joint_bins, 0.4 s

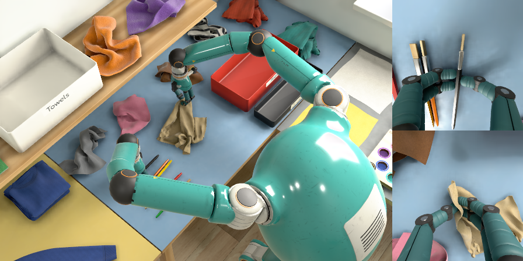R joints 121 41 -102 62 -69 73 43, 632 -111 31, -3 1 -100, -100 1 3, 0, tips 0 -5 143, 12 6 145, -12 6 145. L joints 127 67 -120 97 -75 55 49, 541 253 -1, 1 0 -100, 100 3 1, 6, tips 0 13 129, 12 -9 130, -12 -11 130. Torso joints 364. Base. Camera -264 768 1614, 39 -41 -82, -76 -65 -4

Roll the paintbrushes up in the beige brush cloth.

128 128 128 128 128 128 128 0 128 128 128 128 128 128 128 128 128 128 128 128 128 128 128 128 5 128 128 129 128 128 128 128 128 128 128 128 128 128
